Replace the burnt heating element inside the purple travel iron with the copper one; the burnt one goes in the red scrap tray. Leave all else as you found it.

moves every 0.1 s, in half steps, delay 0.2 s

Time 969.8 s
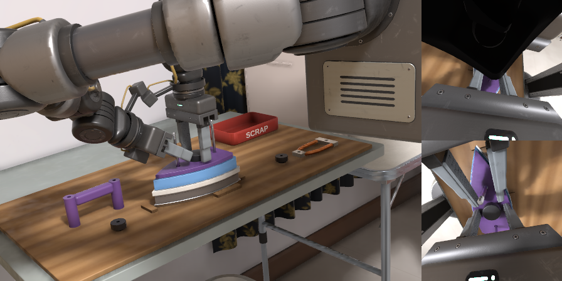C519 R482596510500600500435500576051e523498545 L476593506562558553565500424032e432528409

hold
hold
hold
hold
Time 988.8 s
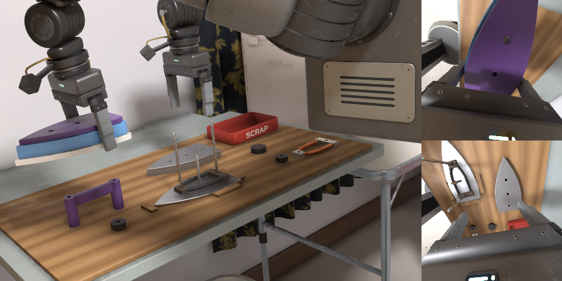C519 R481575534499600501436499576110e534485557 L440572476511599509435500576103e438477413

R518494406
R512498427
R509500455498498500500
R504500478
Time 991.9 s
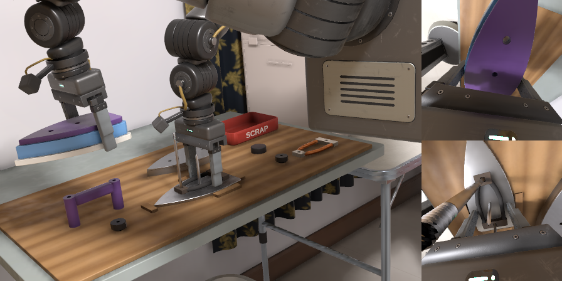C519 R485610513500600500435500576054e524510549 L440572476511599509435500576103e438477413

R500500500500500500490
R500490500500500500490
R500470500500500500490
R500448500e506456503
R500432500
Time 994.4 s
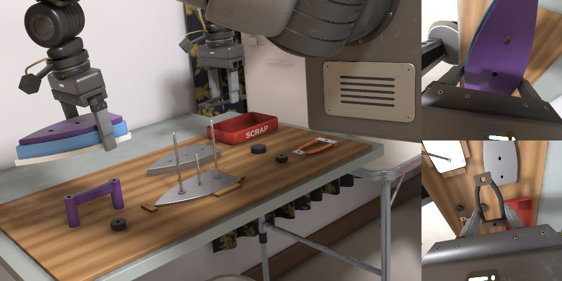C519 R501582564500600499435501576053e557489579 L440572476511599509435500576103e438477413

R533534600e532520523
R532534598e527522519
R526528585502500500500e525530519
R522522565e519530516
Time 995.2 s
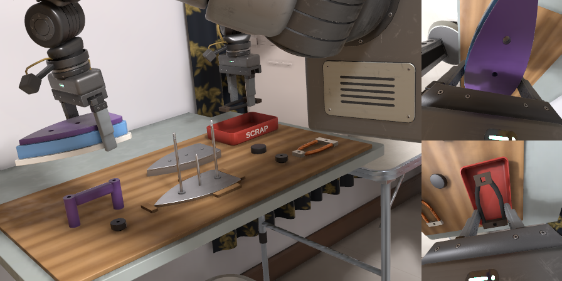C519 R511593597500600500435500576053e566498586 L440572476511599509435500576103e438477413

hold
R500500500
hold
hold
hold
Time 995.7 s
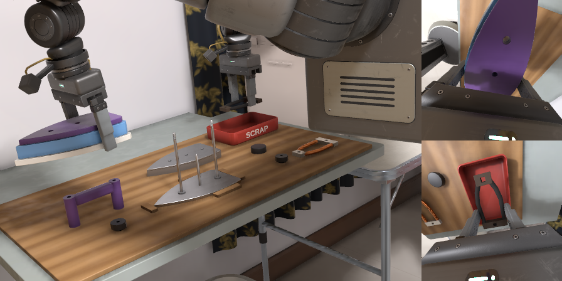C519 R511593597500600500435500576053e566498586 L440572476511599509435500576103e438477413

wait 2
R502516498500502500500
R504534499
R504556499500502500500
R504566499
R502566498
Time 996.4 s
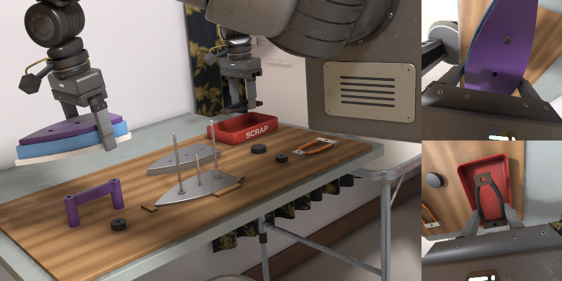C519 R511597597500600500436500576053e566502587 L440572476511599509435500576103e438477413

R502554498
R500538500
R500524498
R500510500
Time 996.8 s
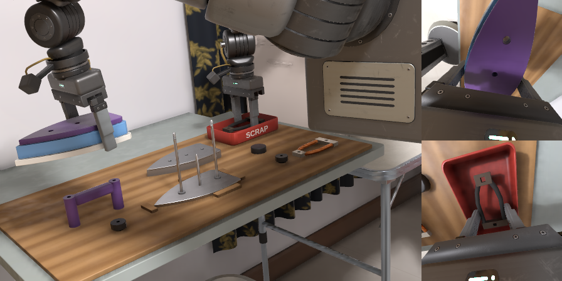C519 R512609596500600500436500577053e564509587 L440572476511599509435500576103e438477413

hold
R500500500
hold
hold
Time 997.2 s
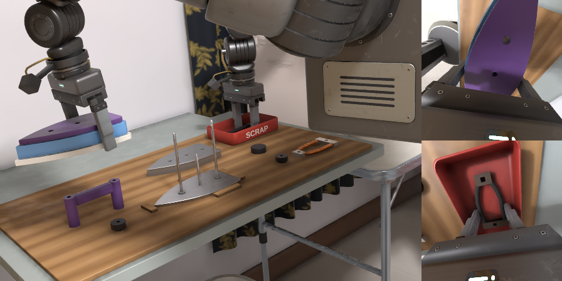C519 R512611596500600500436500577053e564510587 L440572476511599509435500576103e438477413

R502500500500500500510
R502500500500500500509
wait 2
R500490500
R500470500
R500442498
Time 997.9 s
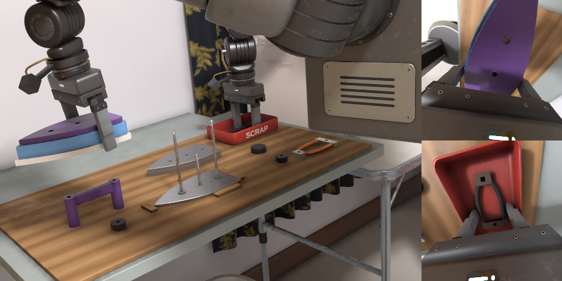C519 R512611596500600500436500577062e564510587 L440572476511599509435500576103e438477413

R503418496e514442501
R516418481
R540444453
R561476428
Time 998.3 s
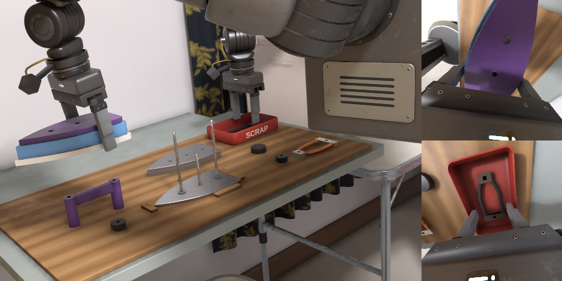C519 R512599596500600500436500577062e568501587 L440572476511599509435500576103e438477413

R569498416
R572510414e548498515
R572516412e538502512
R572516412e535502511
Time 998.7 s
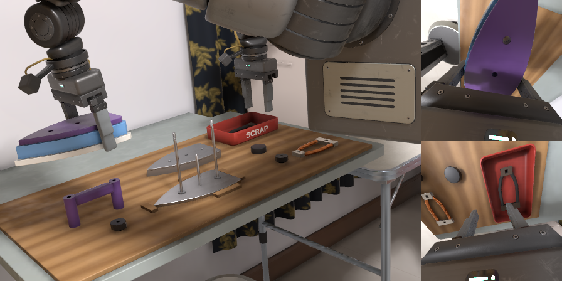C519 R524595582500600500436499577062e579498591 L440572476511599509435500576103e438477413

R573514410
R572512414
R569514418
R558512430
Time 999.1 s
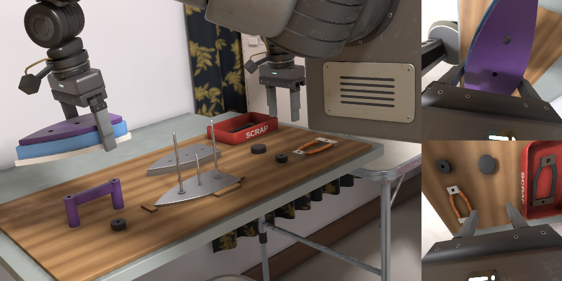C519 R538598565500600500436499577062e584499593 L440572476511599509435500576103e438477413

R543508445
R527504467
R513502484
hold
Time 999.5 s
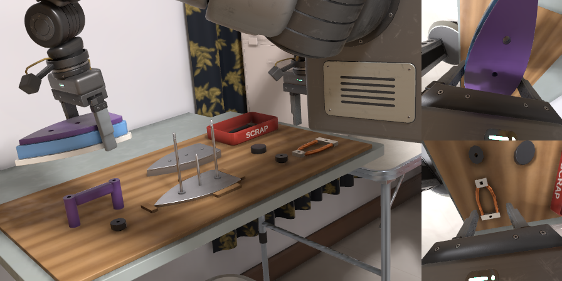C519 R549600553500600500436500577062e584502593 L440572476511599509435500576103e438477413

hold
hold
hold
R500500500
hold
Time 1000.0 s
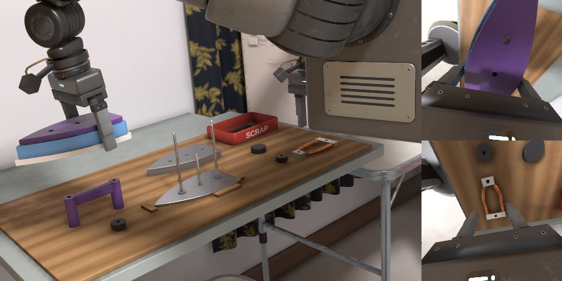C519 R549600552500600500436500577062e584502593 L440572476511599509435500576103e438477413

hold
R507516507500502500506
R509534514
R510550512e504534503
R505554507
R502546500
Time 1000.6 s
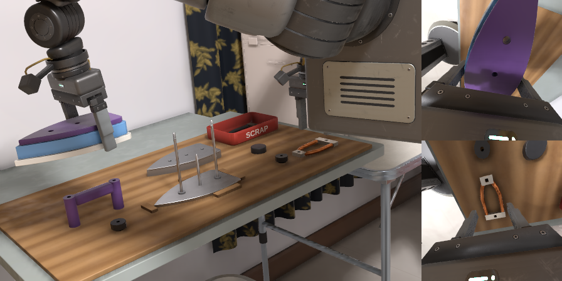C519 R551604553500600500436500577068e585506594 L440572476511599509435500576103e438477413

R500530500
R500514500
hold
hold
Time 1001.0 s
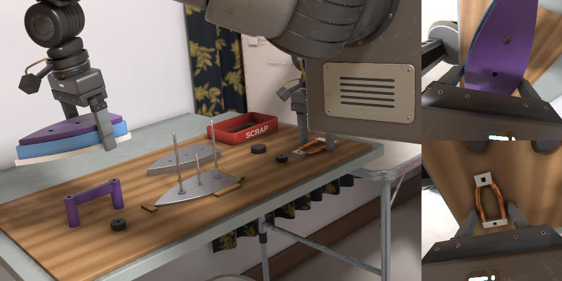C519 R551612554500600500436500577068e584511594 L440572476511599509435500576103e438477412

hold
R500500498500500500460
R500500498500500500460
R500500500500500500460
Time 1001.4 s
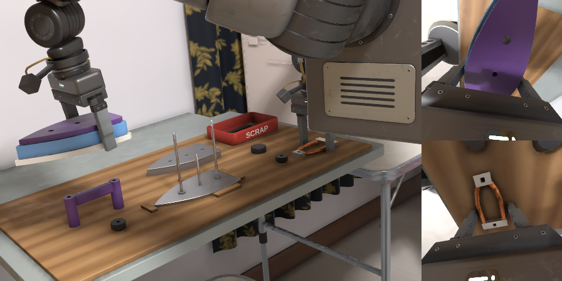C519 R551612554500600500436500577067e584511594 L440572476511599509435500576103e438477413

R500500500500500500460
R500500500500500500490
R502500500500500500490
R500490500500500500490
R500472500
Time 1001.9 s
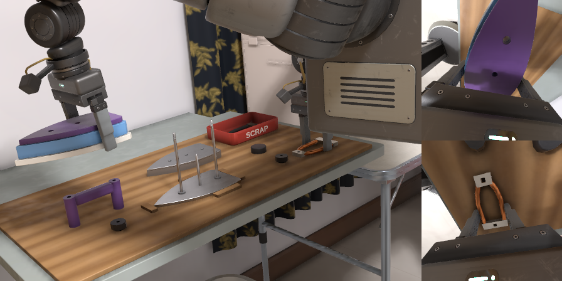C519 R551613554500600500436500577053e584511594 L440572476511599509435500576103e438477413

R489448492
R473430482
R451424468
R435428459
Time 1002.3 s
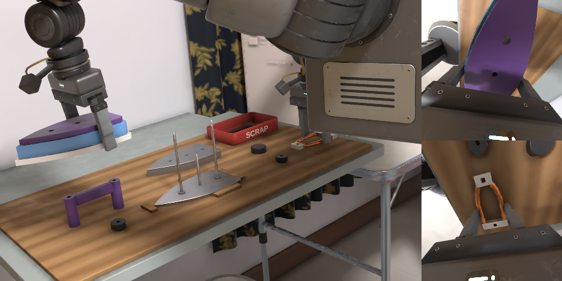C519 R549604552500600500437500577053e583505593 L440572476511599509435500576103e438477413

R426432453e418436460
R422434452
R422432452
R424434453
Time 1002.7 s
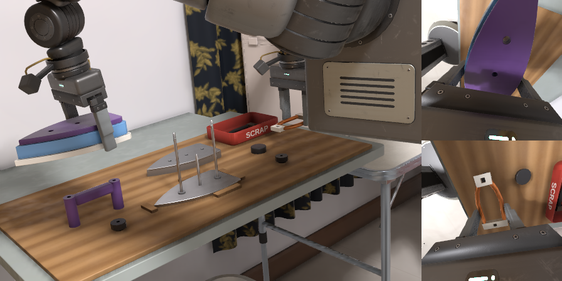C519 R535590544500600500436500577053e568492586 L440572476511599509435500576103e438477413

R420436452
R418442449500498500500
R415454447e434464440
R411464444e431472436
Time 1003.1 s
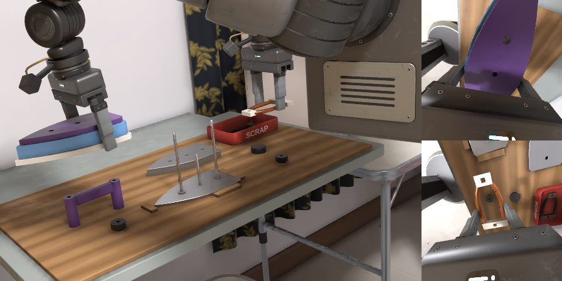C519 R520578534500600500436500577053e556483576 L440572476511599509435500576103e438477413

R407478443e429486433
R407492443e428500431
R407502443500498502500e430508429
R411508446e434512430
